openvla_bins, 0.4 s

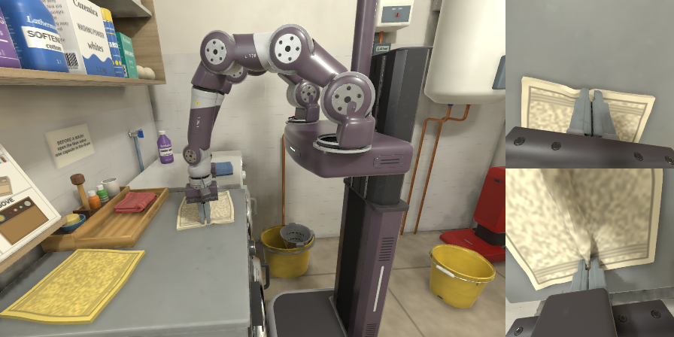R -189 100 916, 4 94 34, -99 7 -8, 5. L -154 164 734, 4 94 34, -99 9 -14, 6. Base. Camera 416, -4 -94 -34

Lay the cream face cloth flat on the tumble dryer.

125 76 110 128 128 128 11 125 77 108 128 128 128 0 128 128 128
